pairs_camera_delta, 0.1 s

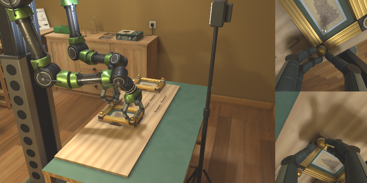R -27 128 1330, -4 91 41, -94 10 -33, 27, tips 0 -23 146, 12 21 147, -12 21 147. L -149 52 1494, 6 89 45, -87 27 -41, 11, tips 0 18 143, 12 -18 148, -12 -2 142. Camera 1572, -1 -90 -43

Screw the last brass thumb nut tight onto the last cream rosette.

R: position x=+0 y=+0 z=+0 rotation rx=+0.1 ry=-0.1 rz=+0.0 grip=-1 thumb thumb_x=+0 thumb_y=+0 thumb_z=+0 index index_x=+0 index_y=+1 index_z=+0 middle middle_x=+0 middle_y=+1 middle_z=+0 | L: position x=+1 y=+0 z=-1 rotation rx=+0.0 ry=-0.3 rz=-0.3 grip=+5 thumb thumb_x=+0 thumb_y=+2 thumb_z=+0 index index_x=+0 index_y=-2 index_z=-1 middle middle_x=+0 middle_y=-5 middle_z=+1
